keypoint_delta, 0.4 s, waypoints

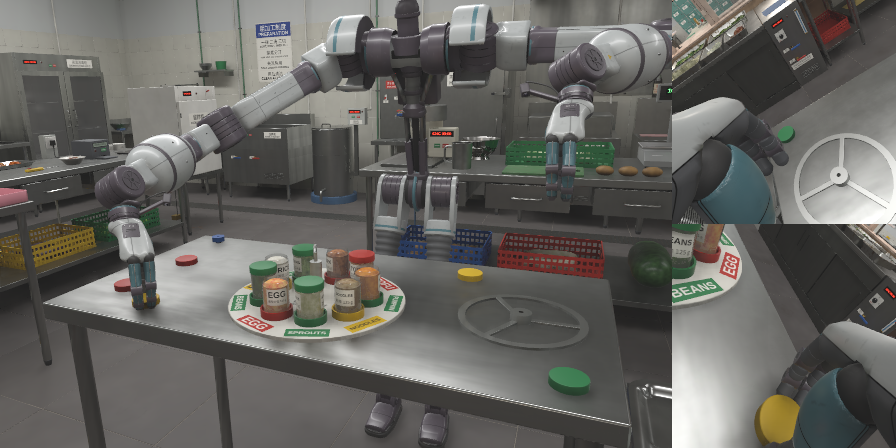R -429 425 1051, 1 100 0, 39 0 -92, 49, tips 21 22 153, 30 92 154, 5 91 154. L 430 198 1001, -1 100 -1, 37 1 93, 75, tips 21 -10 153, 30 -106 155, 6 -106 155. Base. Camera 445, -1 25 97, 100 3 0

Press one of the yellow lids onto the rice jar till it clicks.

R506485501505499487494499514t503535491i499476494m501487496 L499500500503500503499500495t499500500i500499500m500500500 B500500500
